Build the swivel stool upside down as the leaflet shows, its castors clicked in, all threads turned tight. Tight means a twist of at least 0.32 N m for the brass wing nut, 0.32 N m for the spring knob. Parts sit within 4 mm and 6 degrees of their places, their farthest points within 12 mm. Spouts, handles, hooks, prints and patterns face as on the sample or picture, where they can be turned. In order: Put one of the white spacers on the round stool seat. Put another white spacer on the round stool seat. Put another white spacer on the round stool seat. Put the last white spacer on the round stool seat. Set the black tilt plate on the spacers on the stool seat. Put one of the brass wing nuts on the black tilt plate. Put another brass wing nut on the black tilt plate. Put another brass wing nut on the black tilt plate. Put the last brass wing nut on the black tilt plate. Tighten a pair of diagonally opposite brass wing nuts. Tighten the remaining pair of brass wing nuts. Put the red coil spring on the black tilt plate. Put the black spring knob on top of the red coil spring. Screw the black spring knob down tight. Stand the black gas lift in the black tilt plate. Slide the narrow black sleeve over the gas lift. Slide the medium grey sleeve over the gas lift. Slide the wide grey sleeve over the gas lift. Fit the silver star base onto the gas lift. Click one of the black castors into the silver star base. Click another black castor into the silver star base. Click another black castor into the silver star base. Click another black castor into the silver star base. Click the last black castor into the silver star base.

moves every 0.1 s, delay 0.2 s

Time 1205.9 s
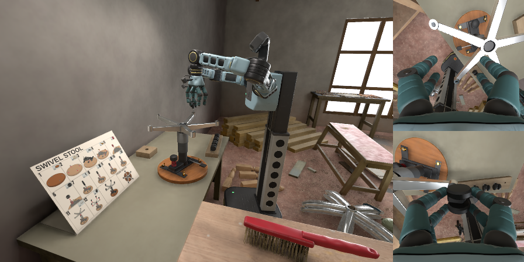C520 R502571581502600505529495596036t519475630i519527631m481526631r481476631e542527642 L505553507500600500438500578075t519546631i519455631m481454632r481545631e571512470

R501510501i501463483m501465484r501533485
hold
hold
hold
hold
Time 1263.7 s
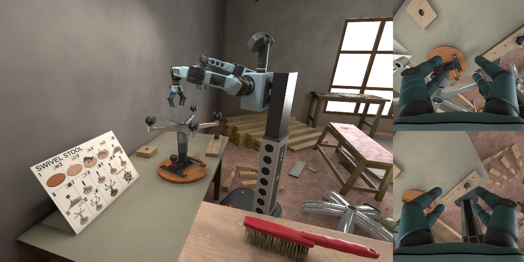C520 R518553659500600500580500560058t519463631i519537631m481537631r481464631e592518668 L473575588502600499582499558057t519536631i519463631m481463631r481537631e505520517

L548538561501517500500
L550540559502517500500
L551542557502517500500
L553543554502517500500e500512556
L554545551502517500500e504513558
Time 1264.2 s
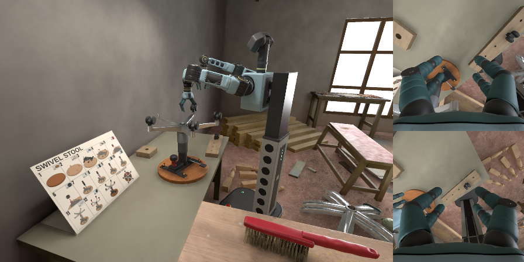C520 R518553659500600500580500560058t519463631i519537631m481537631r481464631e592518668 L491589613501600499593499538057t519536631i519463631m481463631r481537631e501519537

L555546548501516500500e507518557
L557548545501516500500e511521557
L558549542501516500500
L560550539502517500500
L561551535502517500500
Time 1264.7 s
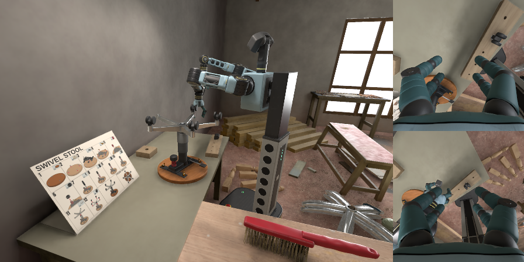C520 R518553659500600500580500560058t519463631i519537631m481537631r481464631e592518668 L512608632501600499599499516057t519536631i519463631m481463631r481537631e503525559

L562552530502517500500
L563552525501517501500
L562548517501516501500
L558542510501514500500
L546531502501511500500
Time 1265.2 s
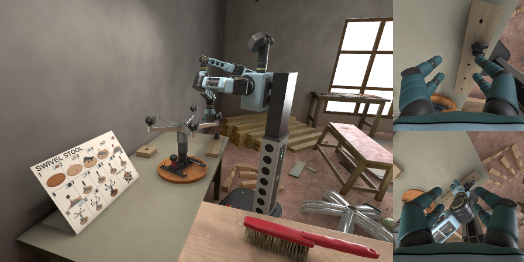C520 R518553659500600500580500560058t519463631i519537631m481537631r481464631e592518668 L535628644500600499600500493057t519536631i519463631m481463631r481537631e512536579

L533521496501508500500
L519513494
L509510494
L503507496
L500506497
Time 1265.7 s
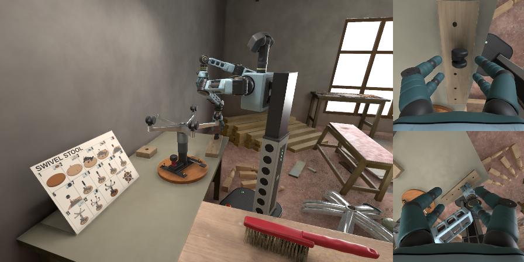C520 R518553659500600500580501560058t519463631i519537631m481537631r481464631e592518668 L551639645500600499598500481057t519536631i519463631m481463631r481537631e520544587

hold
L500502498
hold
hold
hold
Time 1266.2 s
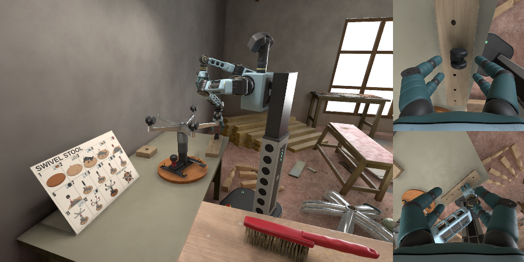C520 R518553659500600500580501560058t519463631i519537631m481537631r481464631e592519668 L551641644500600500598500480057t519536631i519463631m481463631r481537631e520545587

hold
hold
L500500499
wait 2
L500505499
L500511498
L500520498
L501525499
L501525499
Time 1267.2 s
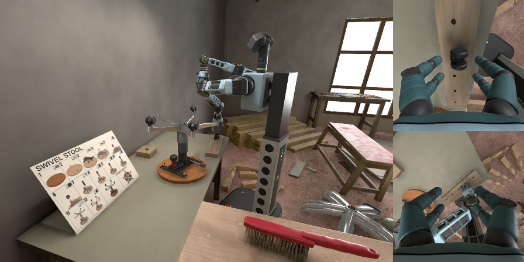C520 R518553659500600500580501560058t519463631i519537631m481537631r481464631e592519668 L550643644500600500598500480057t519536631i519463631m481463631r481537631e520546587

L501521499t500495500i500505500m500505500r500495501
L501516499501500500500
L500511499t500495500i500505500m500505500r500495500
L501507499t500495500i500505500m500505500r500495500
Lt500494500i500505500m500505500r500495500
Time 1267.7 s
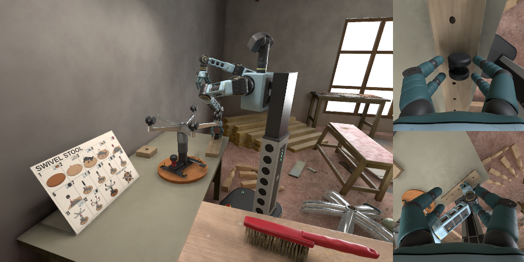C520 R518553659500600500580501560058t519463631i519537631m481537631r481464631e592519668 L550652644500600500598500480049t519532631i519467631m481467631r481533631e522552588

Lt500494500i500506500m500505500r500495500
Lt500494500i500506500m500505500r500495500
Lt500499500i500501500m500501500r500499500
Lt500486495i500521493m500520494r500481494
Lt499474489i500539482m500538483r500463483
Lt499466483i500549471m500548472r500453472
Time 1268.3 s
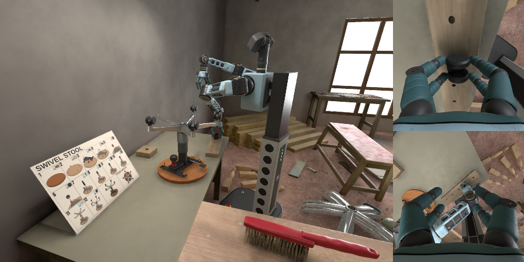C520 R518553659500600500580501560058t519463631i519537631m481537631r481464631e592519668 L550653644500600500598500480040t519527632i519471632m481471632r481528631e523553588

L501497499m500547472
L500494499t500468485
L500490499t500469485r500455474
L500487499
L501485500t499474489i500543478m500541479r500461480
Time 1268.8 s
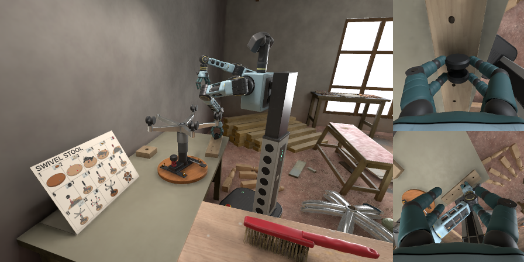C520 R518553659500600500580501560058t519463631i519537631m481537631r481464631e592519668 L550653644500600500598500480036t519524630i519472631m481473631r481525630e523553588

L501484500t499478491i500537483m500535484r500467485
L499483498500499500500i500538483
L496483495500497500500
L491481492500495500500t500474489i500542479m500540480r500462481
L486477488500493500500t500471488i500545475m500544476r500458478
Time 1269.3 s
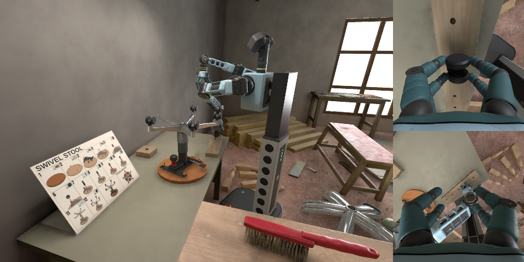C520 R518553659500600500580501560058t519463631i519537631m481537631r481464631e592519668 L550647644500600500598500481037t519525630i519472631m481473631r481526630e521549587

L479472482500490500500t500468486i500549471m500547472r500455474e480476481
L471465476500487500500
L463458470500484500500
L457453465499481500500t499469485
L452451461499480500500
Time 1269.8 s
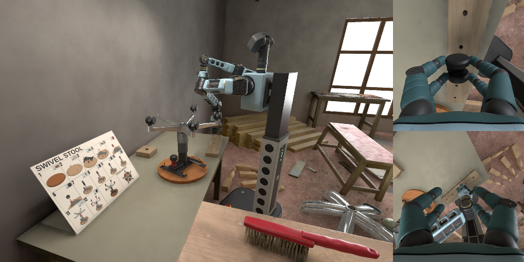C520 R518553659500600500580501560058t519463631i519537631m481537631r481464631e592519668 L544638639500600501600500491036t519524630i519472631m481474631r481525630e514541581

L450450459499479500500
L449450459499479500500
L450450459499478500500e487473438
L449451459499478500500e493475441
L448452458499479500500
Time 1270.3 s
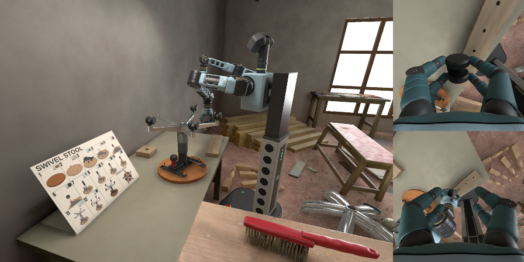C520 R518553659500600500580501560058t519463631i519537631m481537631r481464631e592519668 L525619624500600501598500518036t519524630i519472631m481474631r481525630e503528560

L448453458499479500500
L448453457499479500500
L448454457499478500500
L447454457499478500500
L447455457499479500500
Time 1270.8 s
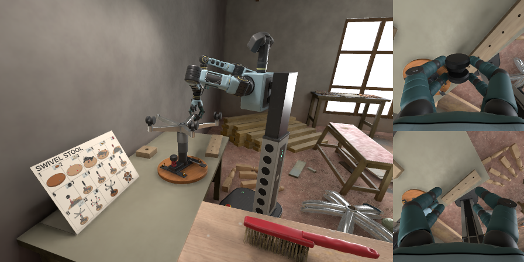C520 R518553659500600500580500560058t519463631i519537631m481537631r481464631e592519668 L504600609500600501589500545036t519524630i519472631m481474631r481525630e501520535

L447455457499479500500e510496467
L446456456499479500500e509496474
L446456456499478500500e508496480
L446457456499478500500e506497486
L445458455499478500500e505496491
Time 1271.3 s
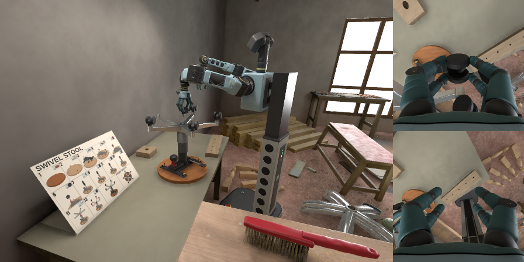C520 R518553659500600500580500560058t519463631i519537631m481537631r481464631e592519668 L482582592500600501572499569036t519524630i519472631m481474631r481525630e505519518

L445459455499479500500e503494498
L444460455499479501500e501492504
L446463456499480501500e498491511
L450467459499481501500e496491516
L459475465499484501500e496492517
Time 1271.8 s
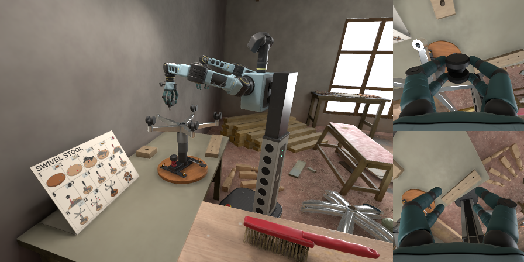C520 R518553659500600500580500560058t519463631i519537631m481537631r481464631e592519668 L460566575501600501549498587036t519524630i519472631m481474631r481525630e507517514

L470484474499488501500
L482493483t499469486i500549470
L492500491499496501500
L499504496
L503505498
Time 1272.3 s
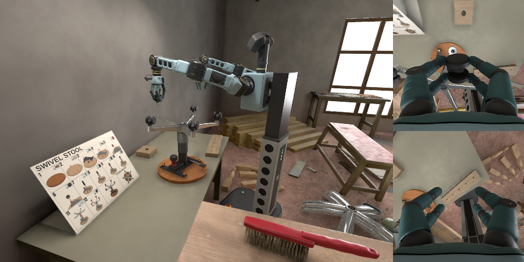C520 R518553659500600500580500560058t519463631i519537631m481537631r481464631e592519669 L443557562501600501530499595036t519524630i519472631m481474631r481525630e506515519

L504504499
hold
hold
L502500500
hold
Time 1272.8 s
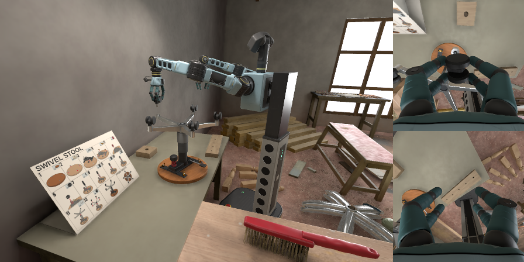C520 R518553659500600500580500560058t519463631i519537631m481537631r481464631e592518669 L443559561500600500529500596036t519524630i519472631m481474631r481525630e506516518

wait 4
L503498500
hold
hold
L503498500
Lt500470487m500547471
hold
hold
L503505501
L503511501500501500500
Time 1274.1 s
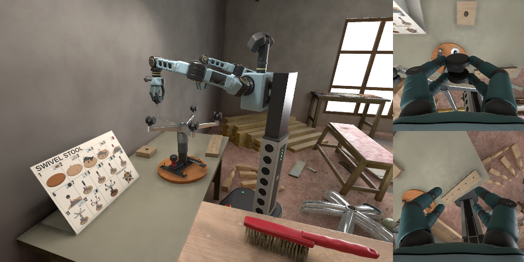C520 R518553659500600500580500560058t519463631i519537631m481537631r481464631e592518669 L443559561500600500529500596036t520524630i519472631m481474631r481525630e506516518

L504519501500502499500
L504524502500503499500
L504525502500503499500
L504523501
L503519501
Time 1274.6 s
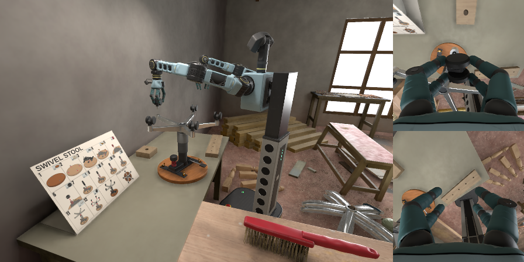C520 R518553659500600500580500560058t519463631i519537631m481537631r481464631e592518669 L444564562501600500531500595036t520524630i519472631m481474631r481525630e506517517

L503515500
L502514500
L502512500
L502509500
L502505500
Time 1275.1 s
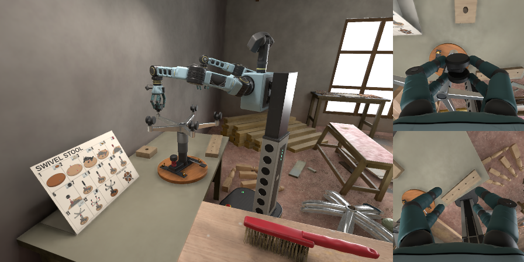C520 R518553659500600500580500560058t519463631i519537631m481537631r481464631e592518669 L444573562501600500532499595036t520524630i519472631m481474631r481525630e505520516

L502502500
hold
hold
hold
L501502500
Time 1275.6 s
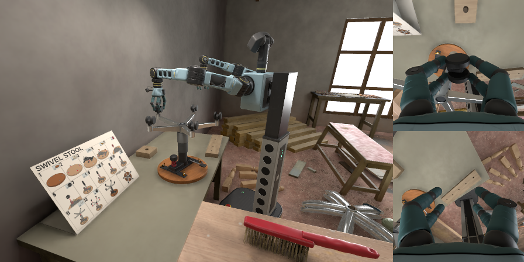C520 R518553659500600500580500560058t519463631i519537631m481537631r481464631e592518669 L444576562501600500532499595036t520524630i519472631m481474631r481525630e505521516

L500506500
L500510501
L500512501500501500500
L499514501
L499515500
L500515500
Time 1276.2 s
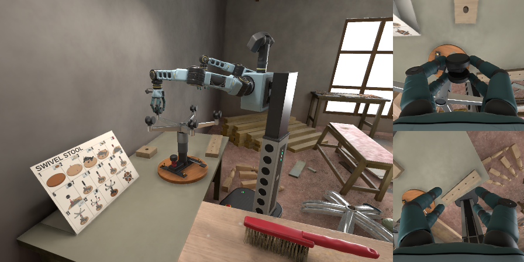C520 R518553659500600500580500560058t519463631i519537631m481537631r481464631e592518669 L444578562501600500533500594036t520524630i519472631m481475631r481525630e505522516

L501516499t498469487i501548470m501544473r501455473
L502515497t498467484i500547472m500544474
hold
hold
hold
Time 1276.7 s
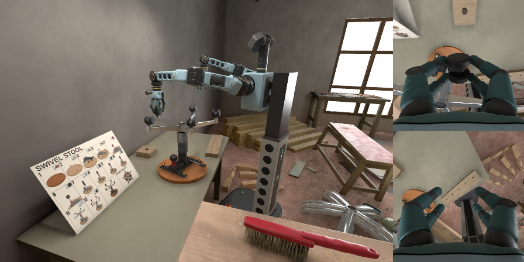C520 R518553659499600500580501560058t519463631i519537631m481537631r481464631e592518668 L442580564501600500534499594036t520525630i519473631m481476630r481526630e504523518

L503509495
L503505495
L504500494
L505495494
L506490495
L506486496
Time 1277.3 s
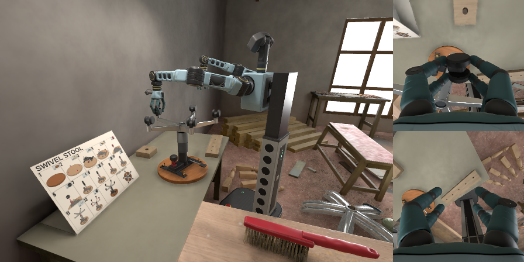C520 R518553659500600500580500560058t519463631i519537631m481537631r481464631e592519668 L442580563501600500533500594036t520525630i519473631m481476630r481525630e504523518

L505485498
L504486499
L503490500
hold
L502495501
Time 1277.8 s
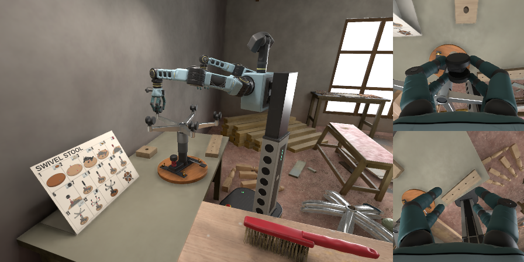C520 R518553659500600500580500560058t519463631i519537631m481537631r481464631e592519668 L444576561501600500533500594036t520525630i519473631m481475630r481525630e505522515

Lt498469485m500545472
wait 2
L503500502499500499500
L503503502498500498500
L503504501
hold
